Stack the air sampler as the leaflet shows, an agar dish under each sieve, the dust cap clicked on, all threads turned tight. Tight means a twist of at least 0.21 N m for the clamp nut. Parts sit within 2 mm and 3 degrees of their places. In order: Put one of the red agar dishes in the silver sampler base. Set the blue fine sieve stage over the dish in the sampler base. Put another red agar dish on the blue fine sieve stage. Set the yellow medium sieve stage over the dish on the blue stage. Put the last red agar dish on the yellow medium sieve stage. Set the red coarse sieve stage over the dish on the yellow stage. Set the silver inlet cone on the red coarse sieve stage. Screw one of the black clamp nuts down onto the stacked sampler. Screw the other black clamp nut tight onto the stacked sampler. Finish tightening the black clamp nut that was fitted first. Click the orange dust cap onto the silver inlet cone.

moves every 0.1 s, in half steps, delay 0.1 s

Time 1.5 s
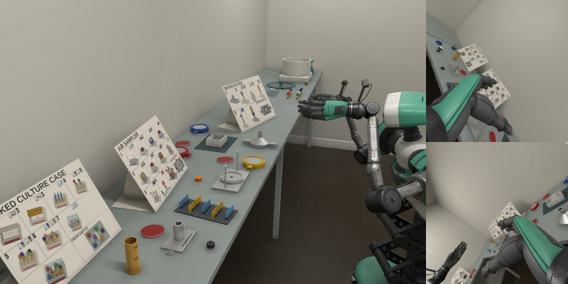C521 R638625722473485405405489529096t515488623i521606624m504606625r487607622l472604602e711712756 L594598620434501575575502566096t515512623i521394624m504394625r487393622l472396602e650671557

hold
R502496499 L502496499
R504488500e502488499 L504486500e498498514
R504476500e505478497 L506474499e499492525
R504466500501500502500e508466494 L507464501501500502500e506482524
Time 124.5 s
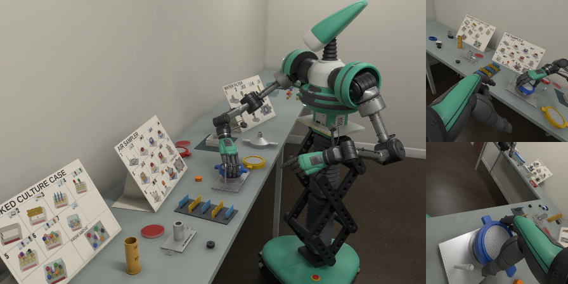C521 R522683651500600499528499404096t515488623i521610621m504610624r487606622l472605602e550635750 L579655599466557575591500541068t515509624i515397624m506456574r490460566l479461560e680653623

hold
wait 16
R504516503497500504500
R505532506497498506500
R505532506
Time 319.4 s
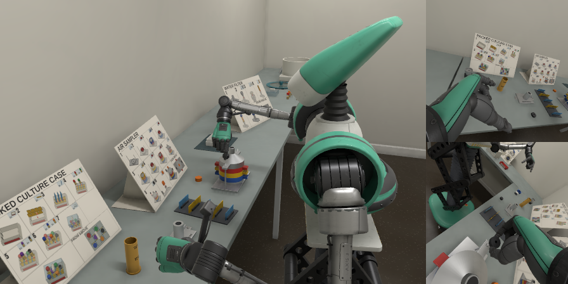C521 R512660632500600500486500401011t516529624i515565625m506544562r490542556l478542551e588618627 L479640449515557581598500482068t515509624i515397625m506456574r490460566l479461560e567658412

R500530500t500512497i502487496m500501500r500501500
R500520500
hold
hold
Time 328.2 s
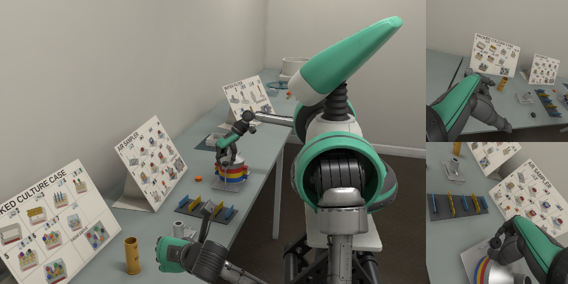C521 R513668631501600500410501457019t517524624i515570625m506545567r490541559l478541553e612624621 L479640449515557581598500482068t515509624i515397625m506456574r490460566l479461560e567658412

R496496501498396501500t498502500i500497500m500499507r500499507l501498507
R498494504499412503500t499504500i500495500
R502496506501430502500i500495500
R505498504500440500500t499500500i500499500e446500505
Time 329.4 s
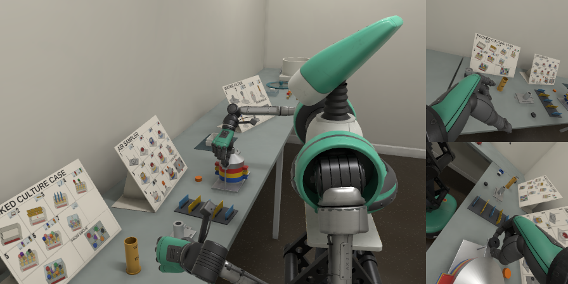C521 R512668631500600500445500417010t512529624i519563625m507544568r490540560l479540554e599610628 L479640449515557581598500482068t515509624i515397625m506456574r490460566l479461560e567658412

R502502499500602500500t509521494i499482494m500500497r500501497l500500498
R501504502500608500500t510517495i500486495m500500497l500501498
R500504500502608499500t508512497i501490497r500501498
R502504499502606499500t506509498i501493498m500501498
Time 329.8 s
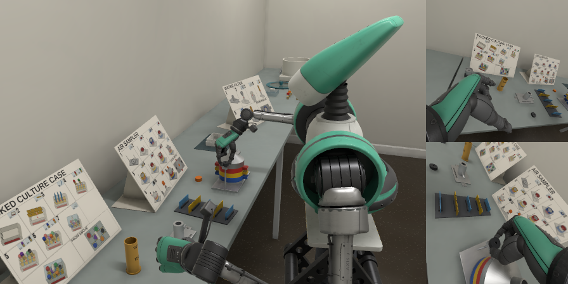C521 R512668631501600500401501484011t515528624i515564625m507544564r490542557l478541552e617622620 L479640448515557581598500482068t515509624i515397625m506456574r490460566l479461560e567658412

R502506499500606500500t503505499i500496499r500501499l500501499
R500506500500608500500t502507499i501493499m500501500l500501500
R499504498502608499500t502511497i502488497
R499502498503610498500t502514496i503483495
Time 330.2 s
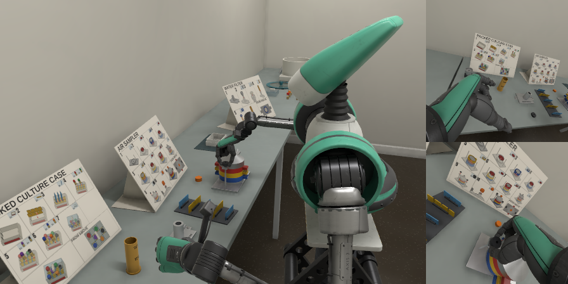C521 R512668631500600499413501550011t517529624i515566625m507545563r490542556l478542551e619625618 L479640448515557581598500482068t515509624i515397625m506456574r490460566l479461560e567658412

R497502499503606498500t501512497i502485496
R498500501503596501500t501510497i502486496m500500499
R498498501503588501500t501509498i501488497e419470530
R501498502502562499500t501504499i501495499m499500500e439468524
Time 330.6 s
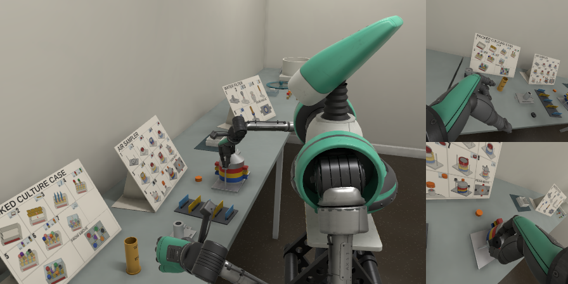C521 R511668631499600499476501597011t516530624i515565625m507545563r490542556l478542551e602622624 L479640449515557581598500482068t515509624i515397625m506456574r490460566l479461560e567658412

R502500503502526499500t501500500i501500500m500500501
R500500500500482500500t501500500i500502500e517504496
R501502497498442501500t500499500i500502500e553528479
R503502498498420501500t500499500i500502500
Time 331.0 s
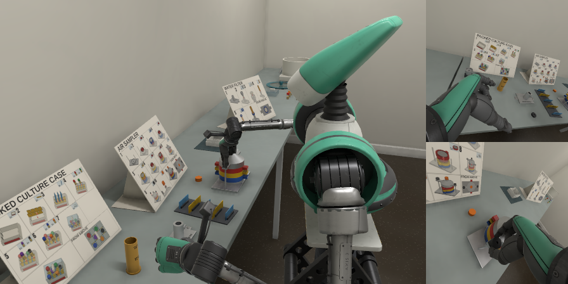C521 R511668631500600499475501597013t516528624i515567626m507545563r490542556l478542551e600621625 L479640448515557581598500482068t515509624i515397625m506456574r490460566l479461560e567658412

R503500501498406501500t500497500i500503500
R500498500498396501500i500503500
R500498500499394503500t500498500m500500502r500499501l500499501
R501496502499394503500t499498500m500499505r500497503l500500503
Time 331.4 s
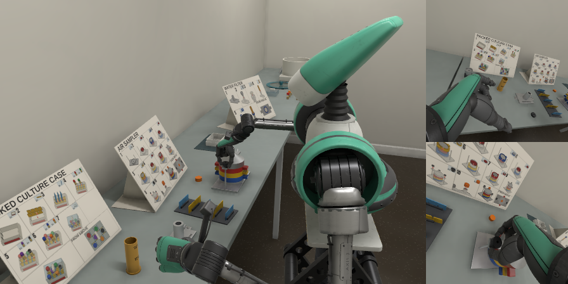C521 R512668631501600499418501558018t516525624i515571626m507545564r490542556l478542551e615625619 L479640448515557581598500482068t515509624i515397625m506456574r490460566l479461560e567658412

R501496502499394503500t499498500m500499507r500498506l501498505
R498496501499396503500t499498500m500499507l500499503
R497496499497396502500m500500505r500500503l501498503e465468528
R496496498497392502500r500500502l501499503
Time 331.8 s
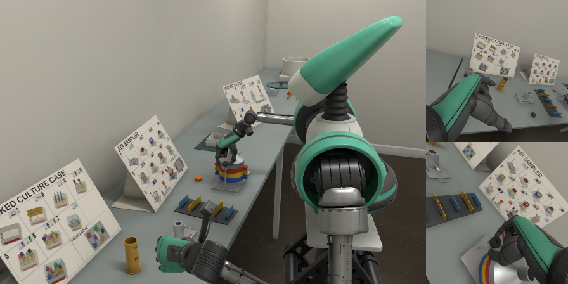C521 R513668631501600500403501476020t515523624i515572626m507543572r490540562l478540556e616620621 L479640449515557581598500482068t515509624i515397625m506456574r490460566l479461560e567658412

R494496499498392501500r500500502
R494496499499396503500t500502501i500496500m499500501r500500503l500500502
R498494501499420503500t500504501i500494500e426416532
R501492504501446502500t499500500i500494500m500500501l500500501
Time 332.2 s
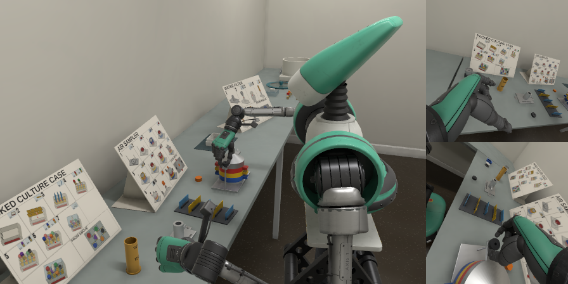C521 R512668631500600500439500421019t515523625i515570626m506544574r490540565l479539559e604611628 L479640449515557581598500482068t515509624i515397625m506456574r490460566l479461560e567658412

R499494503500458500500t500510497i501491497m500500499r500501500l500500499e431378512 Le500500500
R494496499500460500500t502521493i503481493m500500497r500500498l500500498
R492502491500458500500t503532488i505470487r500500497l501500497
R496500493498472501500t504539482i506465482m500500497r500500497
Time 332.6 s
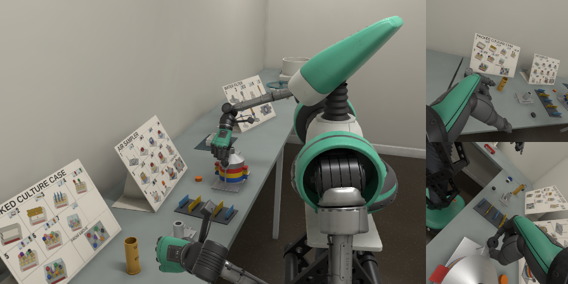C521 R512668632501600500467501405011t516527624i516563624m506544572r490540564l479539558e589588631 L479640449515557581598500482068t515509624i515397625m506456574r490460566l479461560e567658412

R499500496t506540481i506466482m500500497r500500497l501501497
R506498498500520500500t508535485i505471486m500500497r500500497e535528506
R513498501500550500500t510527490i503478490m500500497r500500497l500500498
R511502498499568498500t511519494i502485494m500500497r500500497l500500498e610624497
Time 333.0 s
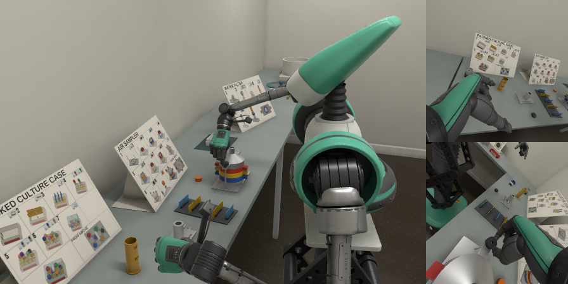C521 R512668631500600500460500408004t508533622i518561624m506544568r491540560l479540554e592591631 L479640448515557581598500482068t515509624i515397625m506456574r490460566l479461560e567658412

R508504494499584498500t512510497i499490496m500500497l500500498e607638477
R511504498499600498500t514506499i497495499m500500497r499501498l500501498e603614463
R511504498499610498500t513505500i499500500e591580459
R510506493499610498500t511503500i499500500m500501498l500501499e577552461
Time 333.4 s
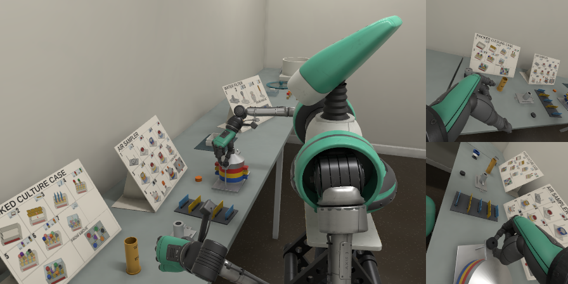C521 R512668632500600500416500445007t509530623i516561624m506544564r490540558l479540552e607610627 L479640449515557581598500482068t515509624i515397625m506456574r490460566l479461560e567658412

R507504493500608500500t508502500i500499500m500501500r500502500l500501500e557538467
R503500493500604500500t505502500i500499500m500500502r500501501l500500501e538528475
R500500493501602502500m500500504r500500502l500499503
R498500497503604501500i500496499r500500503
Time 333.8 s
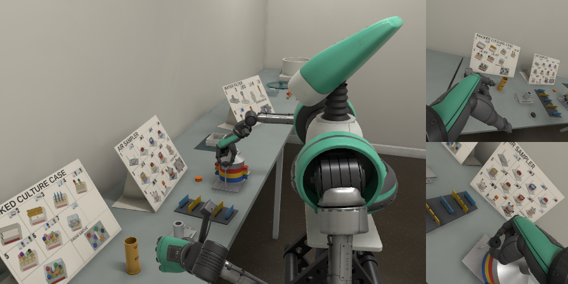C521 R513668631501600499402501519012t516528624i515566625m506544565r490542558l478541552e619619620 L479640449515557581598500482068t515509624i515397625m506456574r490460566l479461560e567658412

R497500499503606501500t501505499i501492498r500500501l501500501
R496498501503608501500t501507498i501489497m500500499r500501499l501501499
R497498502503596501500t501510498i502487497m500500498r500501497l500501498
R499496503503574501500t501512497i502486496m500500497
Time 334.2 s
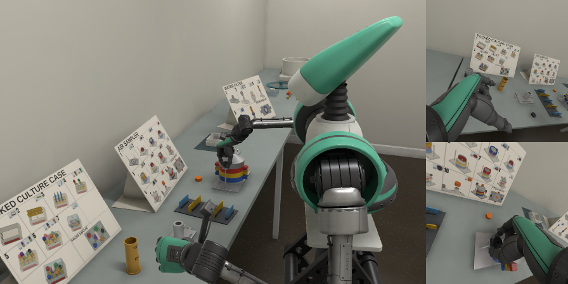C521 R512668630500600499442501581011t516529624i515565625m506544566r490542559l479541553e613619623 L479640448515557581598500482068t515509624i515397625m506456574r490460566l479461560e567658412

R501496502503556501500t501513497i502486496m500501498r500501498l500501498
R501496502502550499500t500509497i501490497m500501498
R503494505500546500500t500508498i501491498r500501499
R505494504500530500500t500506498i501493498
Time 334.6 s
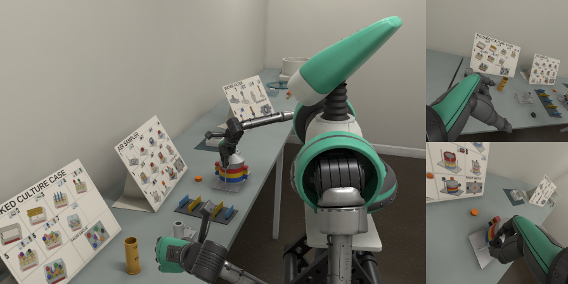C521 R511668631500600500480500598011t517528624i515564625m506545563r490543557l478542551e600609629 L479640449515557581598500482068t515509624i515397625m506456574r490460566l479461560e567658412

R503496501500510500500t498507498i500496499
Rt498506499i500497499m500500501r500499500
R502498499t498505499i500498500m500499502r500499501l500499501
Rt497506499m500499503r500499502l501499502
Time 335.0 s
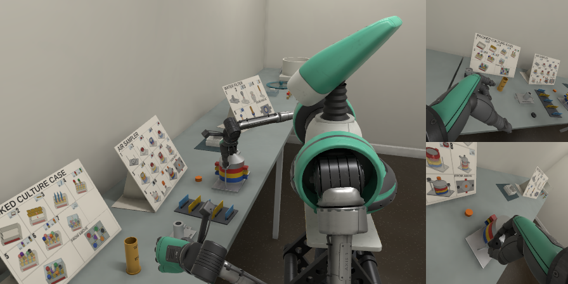C521 R511668631500600500488500599013t517526625i515564625m506545564r490543557l478542551e597611629 L479640449515557581598500482068t515509624i515397625m506456574r490460566l479461560e567658412

hold
Rt497504499i500498499l500500501
Rt499501500i500499500m500500499r500500499l500500499
R502500499500496500500t500499500i500501500
R502500499498482501500t500499500i500502500l500500499
R498502494498468501500t500498500i500502500e524470503
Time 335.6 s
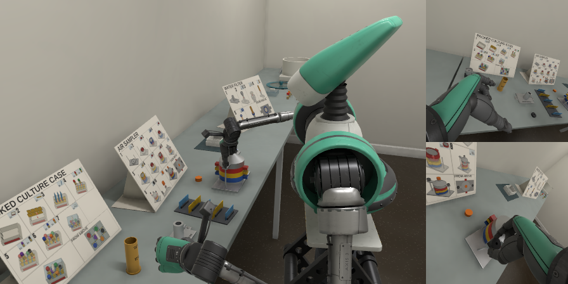C521 R511668631500600501488499599014t518525625i515564626m507544565r490542558l478541552e597610629 L479640449515557581598500482068t515509624i515397625m506456574r490460566l479461560e567658412

R497502492497462499500t499498500i500503500
R499502498497464499500t499497500i500505500m500500501r500500501l500500501
R500502500498464501500t498498500i500505500m500500505r500498503l500500503
R501500497498458501500m500500506r500498506l500499503
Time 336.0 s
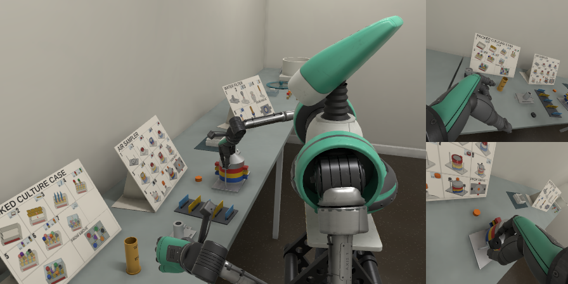C521 R512668631500600499462501592020t517522625i515569625m507544565r490542558l478541552e606613627 L479640449515557581598500482068t515509624i515397625m506456574r490460566l479461560e567658412

R501502497498434501500t498500499m500500506l501497504e561538472
R503500501498408501500m500500505r500500504l501498503
R504498502499398503500l501500504
R501498502499396503500r500500502e537494487
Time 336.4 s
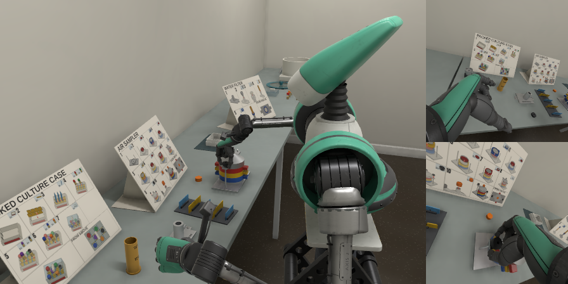C521 R512668631501600499426501567021t515522624i515572626m507544572r490540564l479539557e615619622 L479640448515557581598500482068t515509624i515397625m506456574r490460566l479461560e567658412

R500498500499398503500l500500502
R497496499499400503500m500500501
R497496499497402502500
R496494501497400502500
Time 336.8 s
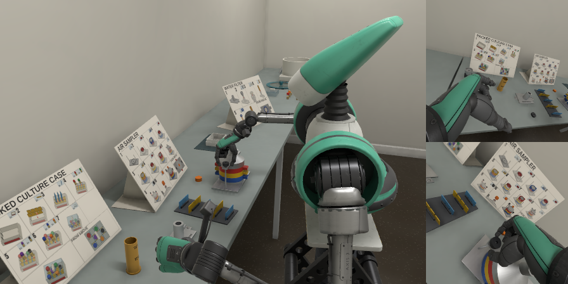C521 R513668631501600501400501490021t515522624i515572626m507544574r491540565l479539560e617616622 L479640449515557581598500482068t515509624i515397625m506456574r490460566l479461560e567658412

R497496499498396501500
R496496498499392503500i500499500
R494496499499398503500t500504500i500495500
R494494502501408502500e386360523 Le502500499
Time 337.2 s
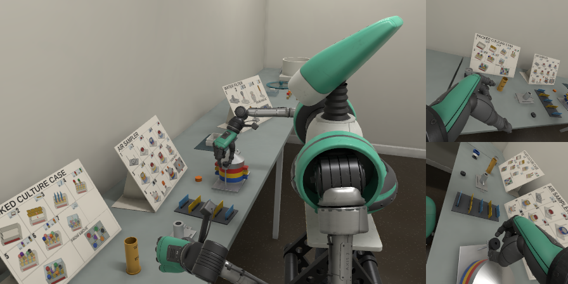C521 R512668631501600500428500430021t515522624i515572626m507544574r491540565l479539560e606609628 L479640449515557581598500482068t515509624i515397625m506456574r490460566l479461560e567658412

R496494501501422502500t500499500i500495500
R494500492500452500500t500505499i500493498m500500499
R498498497500490500500t501520495i502481494m500500497r500501498l500501498
R507498503500534500500t503535487i505470486r500500497l501500497
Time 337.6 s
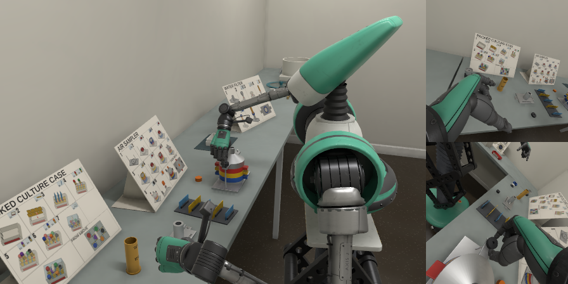C521 R512668631501600501475501403014t515524624i516563624m507544574r491540565l479539560e586587630 L479640448515557581598500482068t515509624i515397625m506456574r490460566l479461560e567658412

R509500503497566499500t506540482i507467482m500500497l501500497
R509502496497586499500t508533486i506469484m500500497r500500497l501500497e614638484
R508504494499598498500t511526490i505471487m500500497r499500497e608626467
R514502500501608497500t508512496i503484493m500500497l500500498e598590459
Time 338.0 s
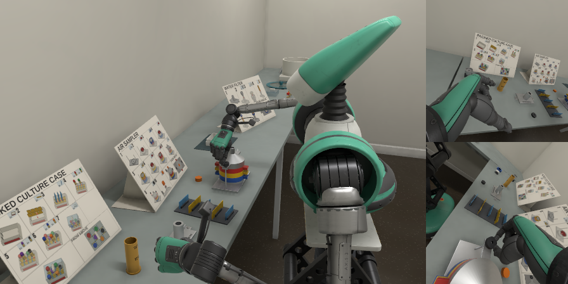C521 R511668631500600499440500420000t510543619i517553621m507544570r491540562l479539556e600603630 L479640449515557581598500482068t515509624i515397625m506456574r490460566l479461560e567658412

R511500502502610499500t504500502i501492498m500500497r500500497l500500498
R508504502500608500500t505495503i501495499m500500497l500501498e563552461
R508506502500604500500t505492505i500496500m500500497r500501497l500501498
R509506499500602500500t505488506i499500501m500500497l500501498
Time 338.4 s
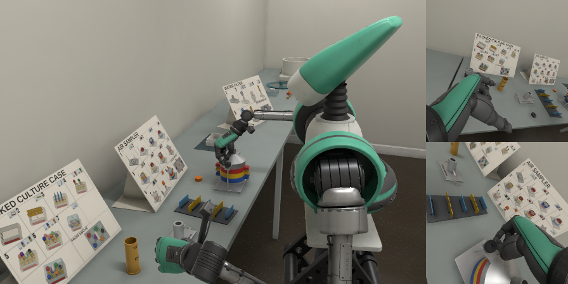C521 R512668631501600500401501486000t510550617i517552623m507544566r490540559l479540553e617617622 L479640448515557581598500482068t515509624i515397625m506456574r490460566l479461560e567658412

R507506496502602499500i499501501m500501499r499502499l500501499e502524489
R506506494502606499500t506486506m500500501r500502501l500500501e478518503
R504508492502608499500t506479507i499508501m499499506r500500505l501499504
R503506491502604499500t506473508i499509500r500499505l500499504
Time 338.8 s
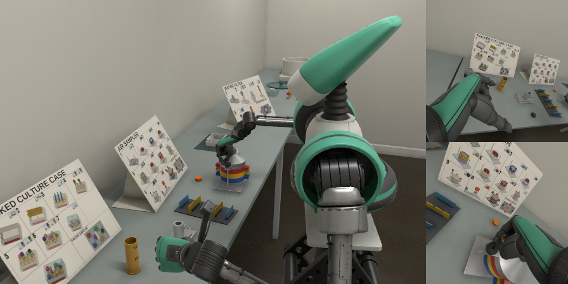C521 R512667632501600500418501557000t509552617i516555625m507544564r490542557l478541552e617621620 L479640449515557581598500482068t515509624i515397625m506456574r490460566l479461560e567658412

R503506491501582502500t507467509i499508500m500500504
R503506491501544502500t508462510m500500502r500500502l500500502
R507508488t507458509m500500502r500500502
Rt503457507m500500502r500500502l500500502
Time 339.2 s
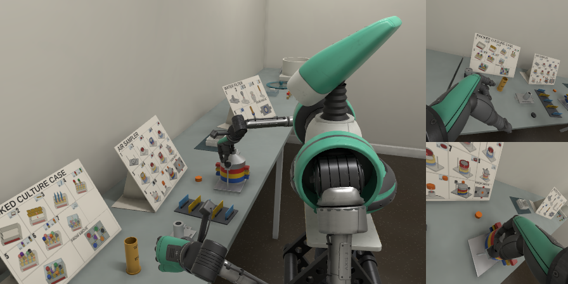C521 R511667633499600500460499592000t518548618i515565625m506543570r490541562l478540556e606617626 L479640449515557581598500482068t515509624i515397625m506456574r490460566l479461560e567658412

Rt497467502m500500502r500500502
Rt495502500m500500502r500500502l500500502
Rt494518499m500500502l501500501
Rt495521499r500499501
